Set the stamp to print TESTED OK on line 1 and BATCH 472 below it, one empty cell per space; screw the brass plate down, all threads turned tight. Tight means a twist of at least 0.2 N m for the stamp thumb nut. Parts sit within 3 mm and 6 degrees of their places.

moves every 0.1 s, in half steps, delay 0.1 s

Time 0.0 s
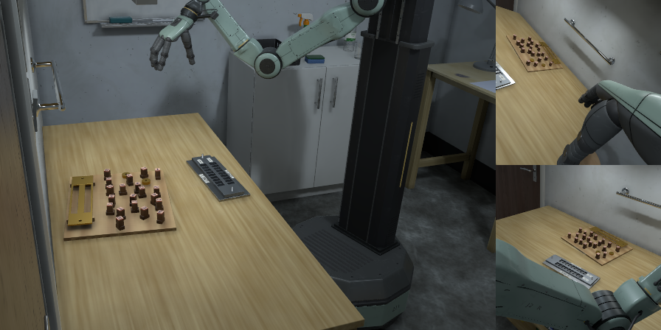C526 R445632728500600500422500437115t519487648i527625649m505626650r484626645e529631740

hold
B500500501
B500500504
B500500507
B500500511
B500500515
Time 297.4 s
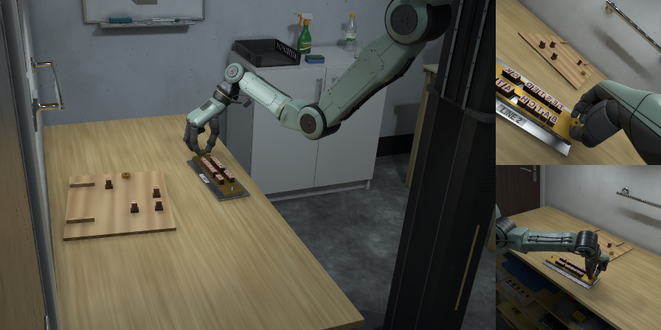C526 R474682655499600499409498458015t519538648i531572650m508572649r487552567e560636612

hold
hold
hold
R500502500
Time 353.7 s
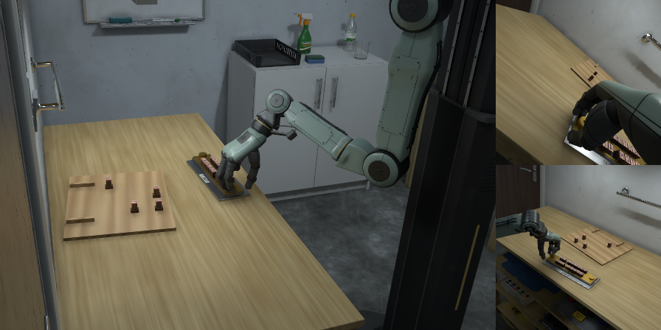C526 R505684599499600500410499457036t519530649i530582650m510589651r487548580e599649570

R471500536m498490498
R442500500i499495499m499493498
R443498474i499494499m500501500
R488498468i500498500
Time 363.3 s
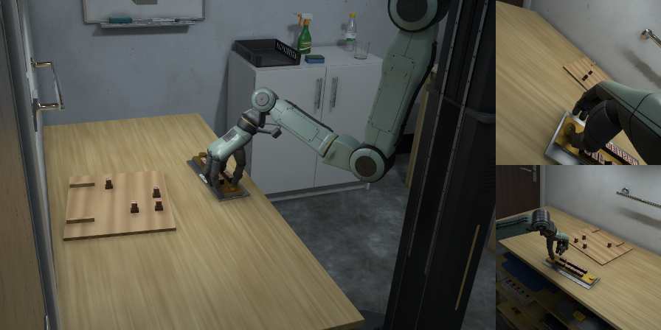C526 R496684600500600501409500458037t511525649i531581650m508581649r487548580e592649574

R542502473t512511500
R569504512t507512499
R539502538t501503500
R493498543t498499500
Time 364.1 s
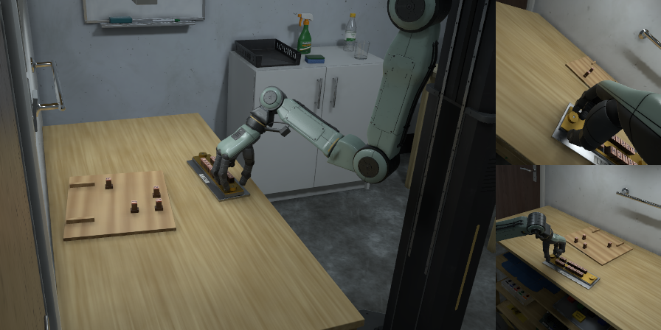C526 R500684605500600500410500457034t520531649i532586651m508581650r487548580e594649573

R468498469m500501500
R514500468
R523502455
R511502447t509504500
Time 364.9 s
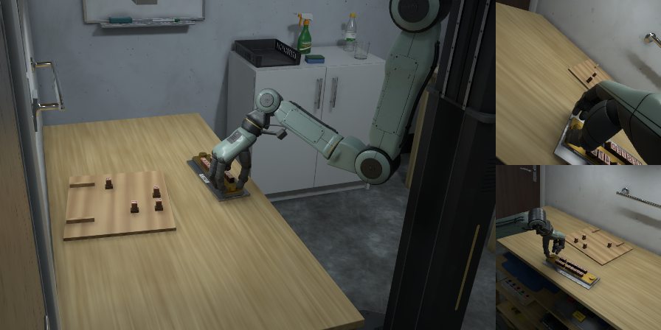C526 R499684598501600501412501453031t524531649i531581650m508582650r487548580e594649572

R501498513497432501500t500504499
R501498503500440500500t498501500
R500498500500464500500t496500500
Rt495499500
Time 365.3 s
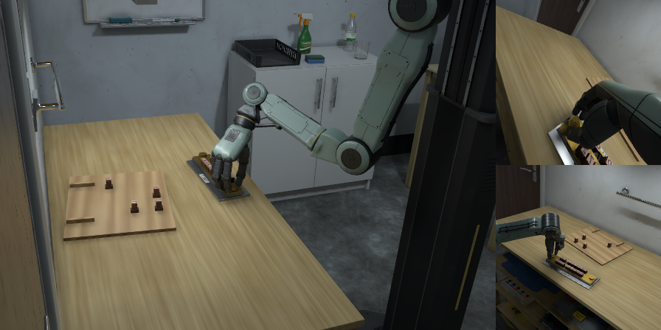C526 R500684601500600500440500420028t525535648i531581650m508582650r487548580e583647580

Rt495499500
Rt496498500
R500502500500494500500t498497500
R500502500500476500500
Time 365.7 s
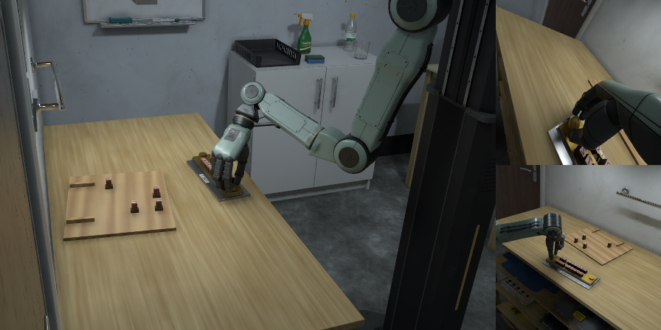C526 R500684601500600500443500418029t520533648i531581650m508582650r487548580e582646581

R500500500501458498500
R499500502500466500500
R500502500500484500500
R503504499500494500500
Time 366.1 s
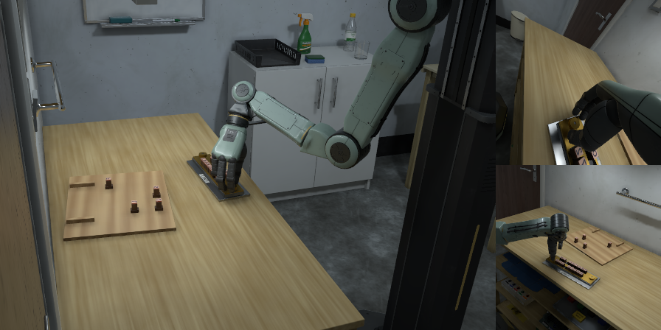C526 R500684601500600500463500407031t519531648i531581650m508582650r487548580e577645585

hold
R500502500
hold
hold
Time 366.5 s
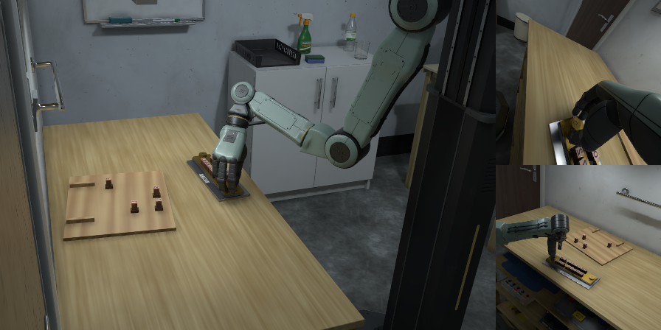C526 R500684601500600500464500407031t520531648i531581650m508582650r487548580e576644585

Rt500499501
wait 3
Rt500502500i500498500m500498500
Rt500506500i500495500m500495500
Ri500495500m500491500
Rt500506500i500495500m500495500
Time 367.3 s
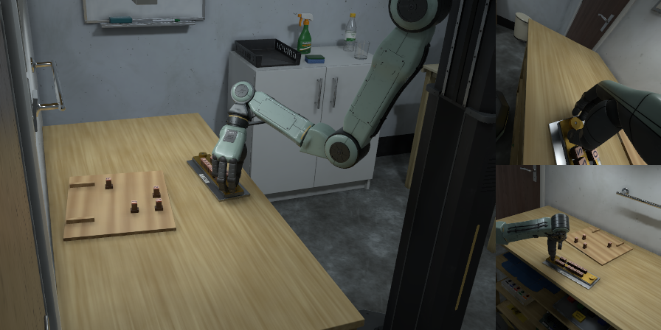C526 R500684601500600500464500407028t520532649i531579650m508580650r487548580e576644585

Rt500506500i500495500m500495500
Rt500502500i500499500m500499500
Rt501514496i499495498m500494497r500500498
Rt502525491i498490496m499489495r500500496
Rt502527490i498488496m499488494
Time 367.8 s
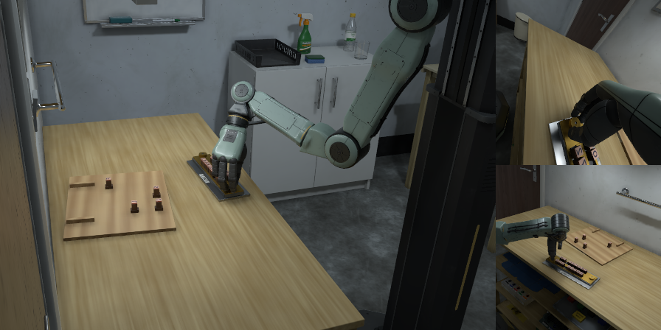C526 R500684601500600500464500407019t520536649i531574650m508574650r487548579e576644585

Ri498488496m499488495r500500496
R499502497498502499500t502525491i498487496r500500497
R501502498498516499500r500500497
R501502498500530500500r500501497
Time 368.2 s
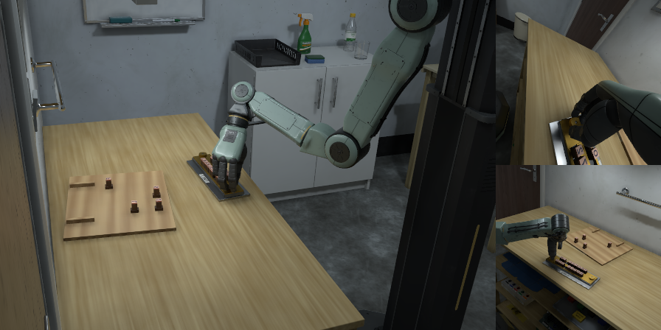C526 R500684601500600500464500407015t520539648i531574650m507571649r487548574e576644585

R501502498500534500500
R501502498499536502500t504523492i498489496m500491496r500501497
R500502500499538502500r500501497
R500502500500538500500t506521493i498491497m500491497r500501497
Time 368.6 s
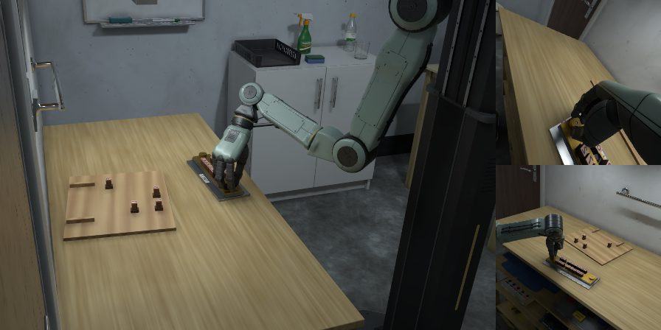C526 R500684601500600500443500418014t516539648i531572649m507572649r487549571e582646581

R500502500500538500500t508520493r500501498
R498502499500538500500t509519494r500502499
R497502501500538500500t511519495i498493498m500490496
R499500502502538501500t511517495i498494498m500490496
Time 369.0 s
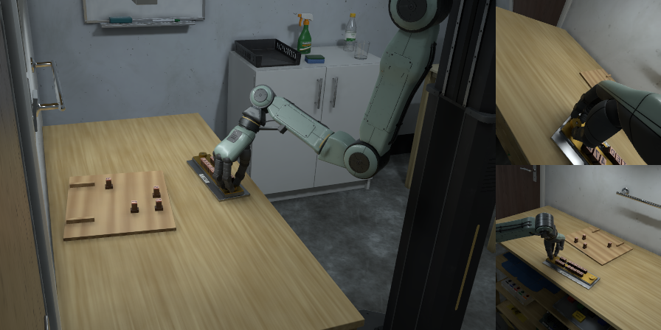C526 R501684601501600500422500437014t514539648i531571649m508573650r487551568e589648577

R499502502502540501500t512518495
R500502500500540500500t511515496i498493498m500492497r500500499
R501502498500538500500t511516495i498492497
R502502497500534500500
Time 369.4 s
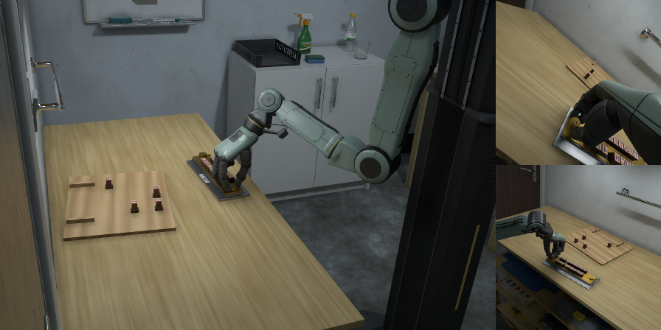C526 R500684601500600500408500461014t515539648i531573650m508571649r487552568e595649572

R502502497500522500500t512516496
hold
R501500496t514517495i498489497m499494497
hold
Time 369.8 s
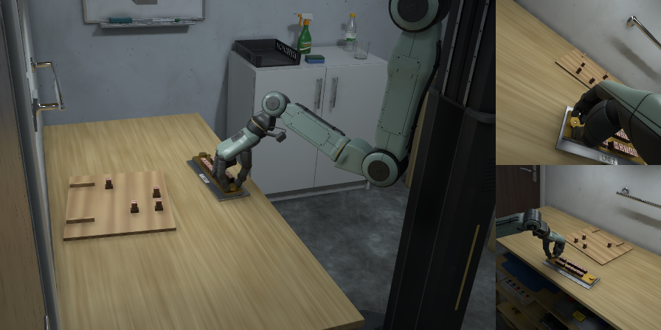C526 R500684602500600500403500477013t514540648i531574650m508570649r487552567e599649570

R501502496500504500500t514515496i498490497m500496498
R502502494500516500500t513514496i497492497m500497499
R502502494500530500500
R501502496500536500500
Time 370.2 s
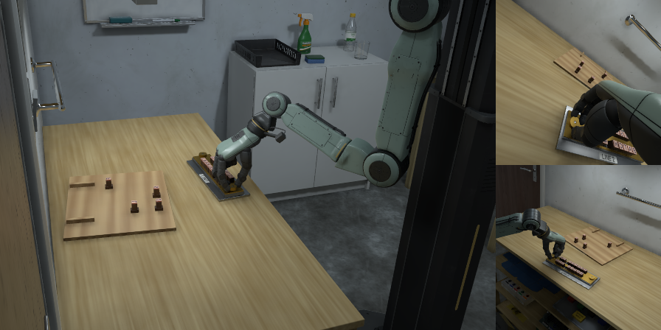C526 R500684602500600500402500482013t514540648i532574650m508569648r487552567e600649569

R501500496500536500500t515516495i498490497m500496498
R502502494500524500500t516517495i498487496
hold
Rt515517495
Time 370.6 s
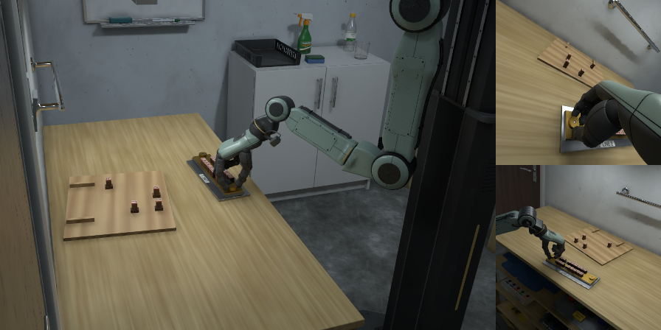C526 R500684602500600500400500504012t514540648i531575650m508568648r487552567e604650566

hold
R501502491498502499500
R501502491498516499500
R499502490498530499500
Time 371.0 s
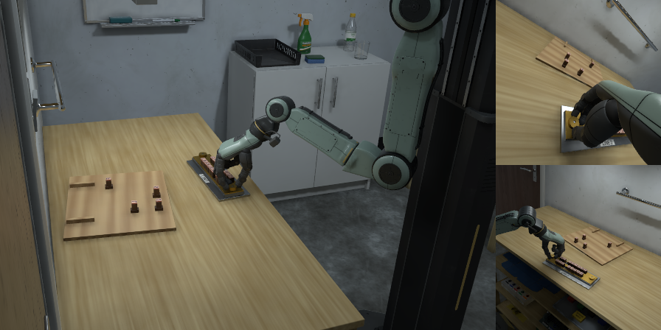C526 R500684602500600500400500507012t514540648i531574650m508568648r487552567e604650566

R499502490500536500500
R499500490500534500500
R497500493500522500500
Rt512519494i497486495
